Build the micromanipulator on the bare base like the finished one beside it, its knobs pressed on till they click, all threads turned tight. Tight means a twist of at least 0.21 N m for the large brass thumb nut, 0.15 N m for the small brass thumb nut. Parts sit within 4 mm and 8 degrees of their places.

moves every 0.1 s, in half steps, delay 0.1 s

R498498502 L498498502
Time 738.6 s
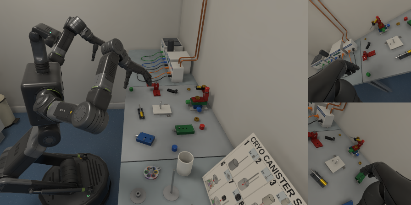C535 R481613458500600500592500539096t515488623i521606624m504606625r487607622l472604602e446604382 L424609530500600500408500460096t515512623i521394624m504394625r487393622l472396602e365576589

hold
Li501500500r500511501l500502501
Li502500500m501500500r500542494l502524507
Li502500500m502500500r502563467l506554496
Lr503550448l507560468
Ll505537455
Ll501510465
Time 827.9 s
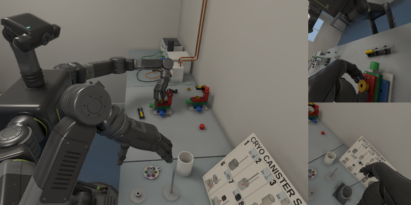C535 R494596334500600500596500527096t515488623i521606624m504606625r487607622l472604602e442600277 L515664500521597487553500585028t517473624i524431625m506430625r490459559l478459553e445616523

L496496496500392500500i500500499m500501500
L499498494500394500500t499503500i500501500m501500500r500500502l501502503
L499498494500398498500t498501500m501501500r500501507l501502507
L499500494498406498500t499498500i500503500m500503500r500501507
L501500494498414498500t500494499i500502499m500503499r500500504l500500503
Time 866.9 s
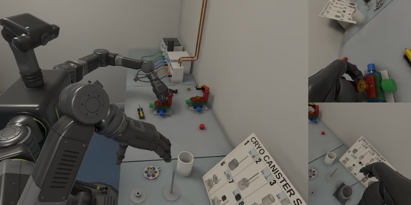C535 R494596334500600500596500527096t515488623i521606624m504606625r487607622l472604602e443600277 L514665500521597512453500588023t514471624i523433626m506434626r490460565l478461559e421611537

L500498502500598500500t501475490i498515495r500500497l501499498
L498500502500602500500t497478491m500511495r500500497l501500498
L496500502500604500500t493479492m500510495l500500498
L498500502500604500500t490480492r499500497l500500498e598496435
L504500502502602500500t489480493l500500498
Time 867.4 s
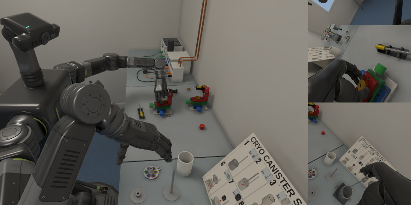C535 R494596334500600500596500527096t515488623i521606624m504606625r487607622l472604602e442600277 L514665500523597492531500595018t524467623i523434625m505435625r491460560l479460555e438614528

L508498501502580500500t488480492i499511496m501513494r500499497l500499498
L509498495502544500500t488481492m501515493r500499498l500499498
Lt494481492i499509497m501513494
hold
Lt494483493i499507498m499512495r500499499l500499499
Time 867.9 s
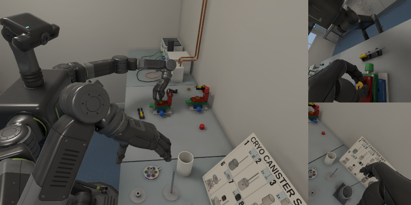C535 R494596335500600500596500527096t515488623i521606624m504606625r487607622l472604602e443600277 L513665501516597482575500566011t525462622i523440623m507433625r490459557l478459552e452613517

Lt495487495i499506498m499509496
Lt498496499i499502500m500503499l501500500
Lt499501500i500499500m501500500r500501501l500501501
Lt499502500i500499500m501499500
Lt498502500i500499500m500499500
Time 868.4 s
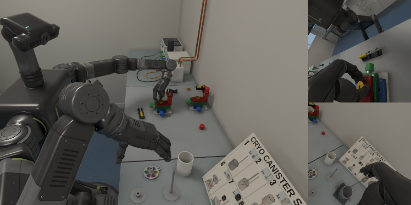C535 R494596334500600500596500527096t515488623i521606624m504606625r487607622l472604602e442600277 L514665501515597482576500565013t527463622i524438624m507432625r490458556l478459551e453613517

L505498495t497502501i500499500m500498500
Lt496504501i500498500m500497500
Lt495504501
Lt495503500i499498499m499500500
Lm500501500
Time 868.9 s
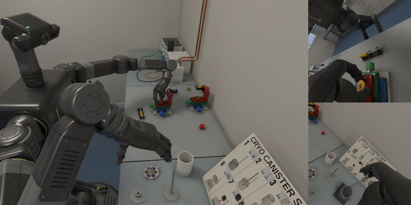C535 R494596334500600500596500527096t515488623i521606624m504606625r487607622l472604602e442600277 L514665500516597482576500565023t526469622i524434624m507428625r490459557l478459552e453613517

L500498498500492500500i499500499
L498496498500460500500
L496494498500426500500t498498500i500502500
L494494497500406498500e407498574
L494494497500400498500t499496499i500503500
